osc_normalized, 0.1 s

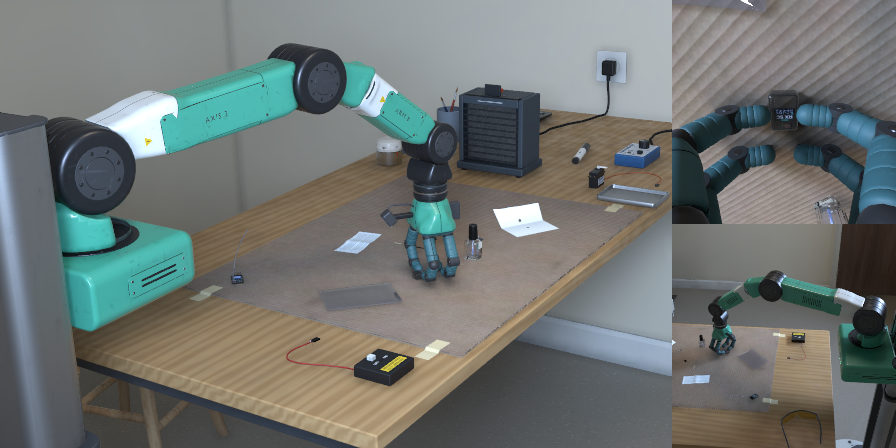R 687 -173 -2, 0 0 -100, 61 79 0, 18, tips 18 -17 129, 18 17 129, -18 15 129, -18 -15 129. Camera -916 -1122 752, 77 55 -33, 57 -82 -4

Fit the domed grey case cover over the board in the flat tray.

[0.000, 0.000, 0.026, 0.000, 0.000, 0.000, 0.94, 0.000, 0.000, 0.000, 0.000, 0.000, 0.000, 0.000, 0.000, 0.000, 0.000, 0.000, 0.000]
